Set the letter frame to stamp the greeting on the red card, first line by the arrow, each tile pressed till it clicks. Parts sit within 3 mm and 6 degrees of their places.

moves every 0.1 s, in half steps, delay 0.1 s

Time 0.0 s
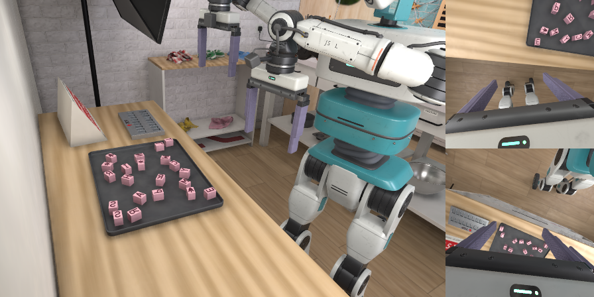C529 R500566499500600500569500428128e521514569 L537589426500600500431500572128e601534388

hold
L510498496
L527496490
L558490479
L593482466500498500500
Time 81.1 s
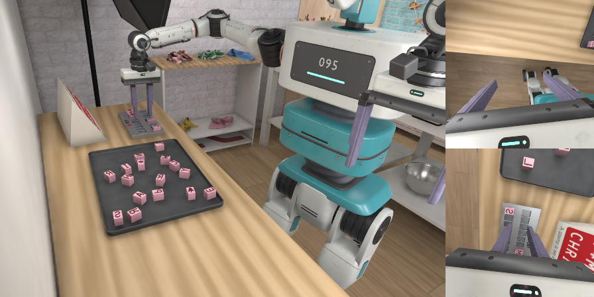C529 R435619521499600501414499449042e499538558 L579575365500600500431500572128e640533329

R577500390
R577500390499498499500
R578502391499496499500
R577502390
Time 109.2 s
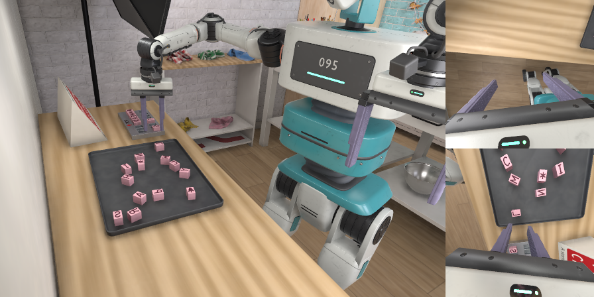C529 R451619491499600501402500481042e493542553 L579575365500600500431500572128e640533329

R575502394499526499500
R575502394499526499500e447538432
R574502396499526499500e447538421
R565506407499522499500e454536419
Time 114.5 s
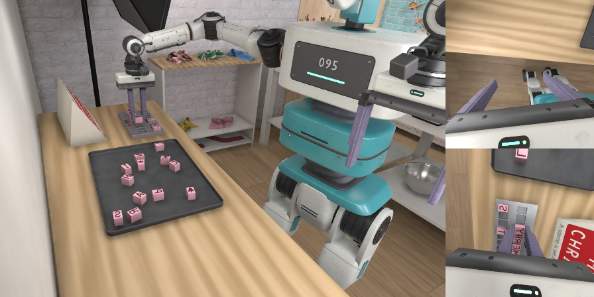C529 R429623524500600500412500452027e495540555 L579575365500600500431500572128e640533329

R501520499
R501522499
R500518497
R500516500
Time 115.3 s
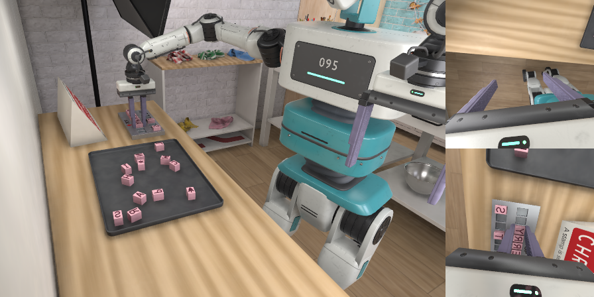C529 R429630524500600500412500452027e494541554 L580575365500600500431500572128e640533329

R500522500
R500510500
R500498500
R500496500
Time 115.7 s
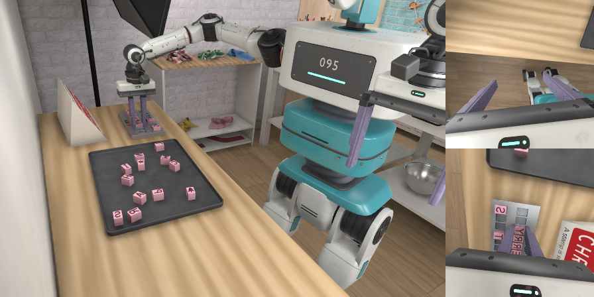C529 R429631524500600500412500452027e494542554 L580575365500600500431500572128e640533330

R500494500
hold
hold
R500494500500498500511
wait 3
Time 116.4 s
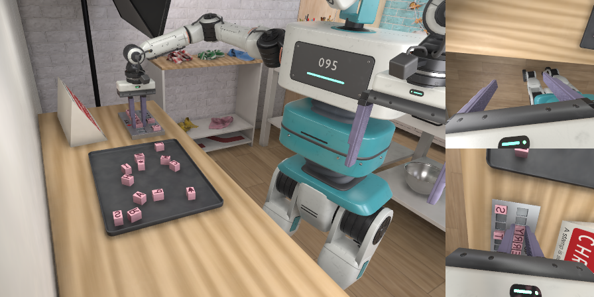C529 R429630524500600500413500451027e494541554 L579575365500600500431500572128e640533329

hold
hold
R500492500
R500474500
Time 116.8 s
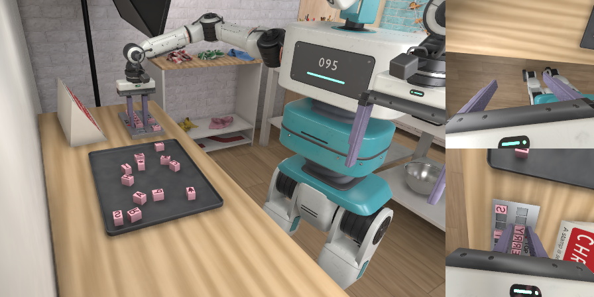C529 R429630524500600500413500451038e494541554 L579575365500600500431500572128e640533329

R506462494500504500500e506502509
R511462483500508500500
R521470465500518500504
R536480445500530497500
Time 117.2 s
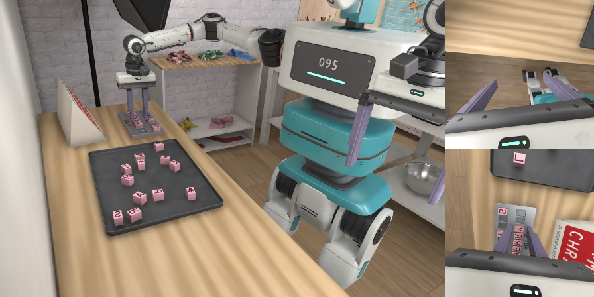C529 R430622521499600500411499455038e496541555 L579575365500600500431500572128e640533329

R548488421499540499500
R561494400500550500500
R570498389500556500500
R571500384499560499500
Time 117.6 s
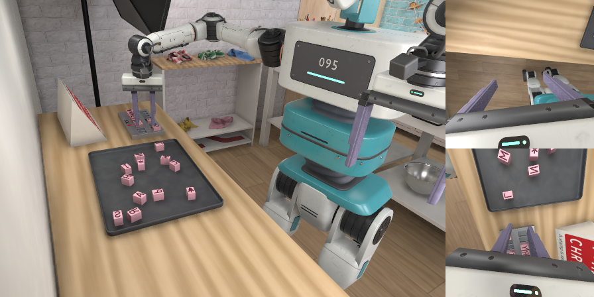C529 R442619502499600500401500486042e495541555 L579575365500600500431500572128e640533329

R570500386499560499500
R570500386499560499500
R570500386499560499500
R570500386499560499500
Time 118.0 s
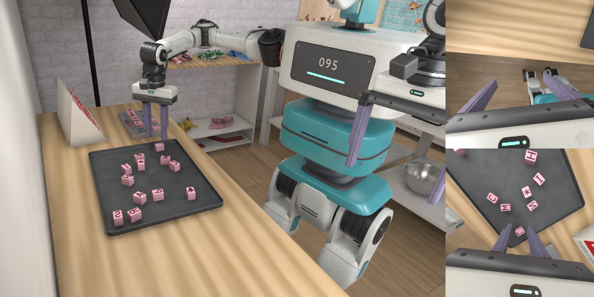C529 R457619477500600500405500531042e487546548 L579575365500600500431500572128e640533329

R570500386500560500500e445534416
R570500386500560500500e448536402
R570500386499560499500e455540390
R573504386499560499500e464540381
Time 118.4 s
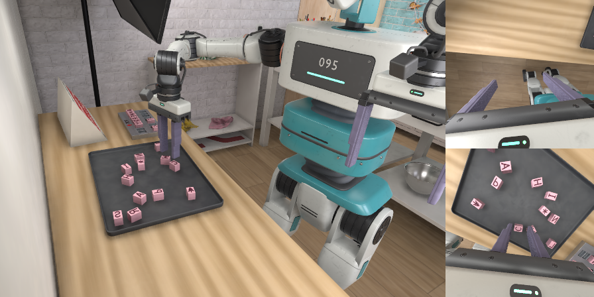C529 R470619455499600501424499565042e475555529 L579575365500600500431500572128e640533329

R565506393500554500500e474534383
R557510407499548499500e486526395
R544514428497538500500
R530520451499526501500
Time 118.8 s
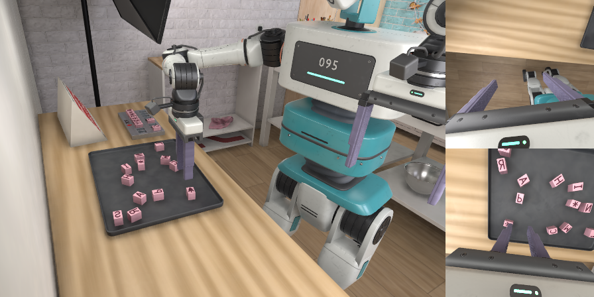C529 R485621429500600501459500591042e469562504 L579575365500600500431500572128e640533329

R518520470500516500500
R510518484499508499500
R504512493497504500500
R501506499
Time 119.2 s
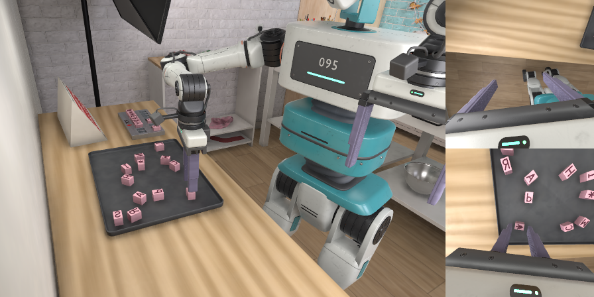C529 R488625424500600500469500595042e469566496 L579575365500600500431500572128e640533329

hold
hold
R500512500
R500524500
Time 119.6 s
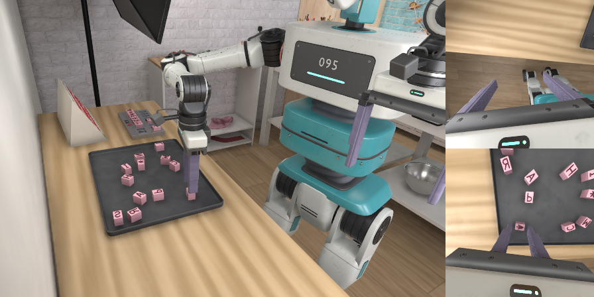C529 R489626423500600500469500595042e469566496 L579575365500600500431500572128e640533329

R500526500
R500522500
R500514500
R500508500500500500460
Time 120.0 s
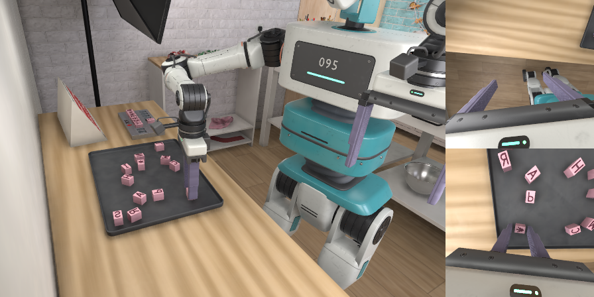C529 R489630423500600500469500595042e470568496 L579575365500600500431500572128e640533329

R500502500500500500460
R500500500500500500460
hold
R500500500500500500466
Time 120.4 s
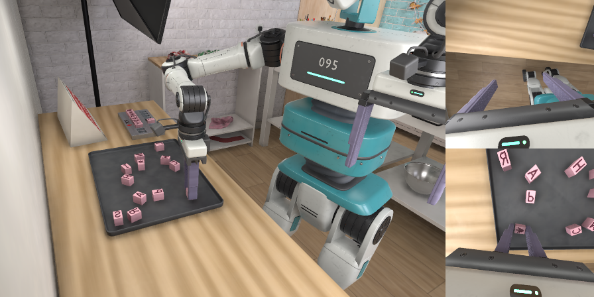C529 R489631423500600500469500595034e470569496 L579575365500600500431500572128e640533329

hold
R500498500
R500480500
R499462501
R497454506500496500500
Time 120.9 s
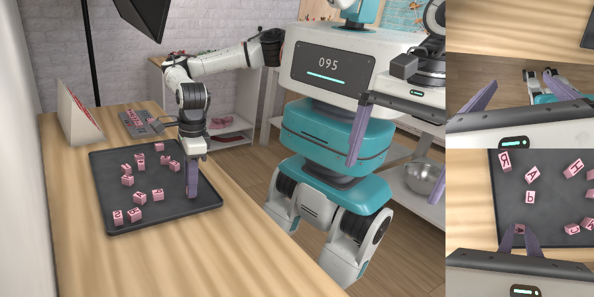C529 R489628423500600500469500595027e470568496 L579575365500600500431500572128e640533329

R493454513500492500500
R481464532501482499500
R467474552501470499500
R453486575500458500500
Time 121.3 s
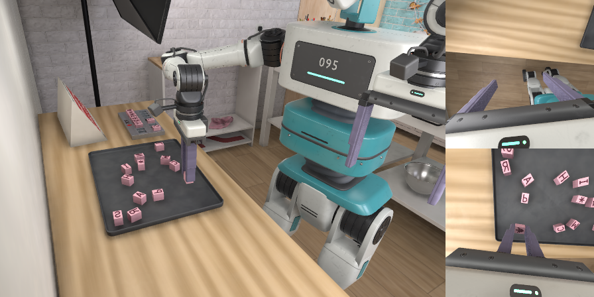C529 R486620429500600500460500591027e469564500 L579575365500600500431500572128e640533329

R443494590500450500500
R439498600500444500500
R436500606503440500500
R433500606501440501500
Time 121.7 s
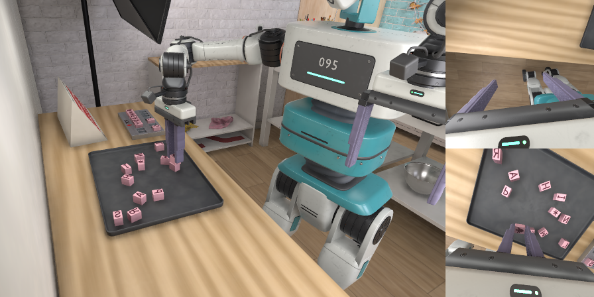C529 R475618446500600499432501573027e472558521 L579575365500600500431500572128e640533330

R433500606500440500500
R432500607500438500500
R435500607503438500500
R435500607501438501500
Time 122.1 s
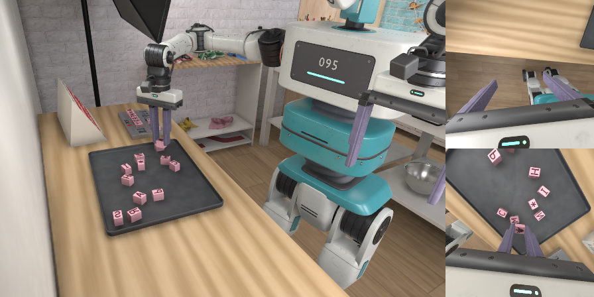C529 R459618473500600500405500530027e483550542 L579575365500600500431500572128e641533330

R435500607501438501500
R432500607501438501500
R435502604500440500500
R443506593500446500500
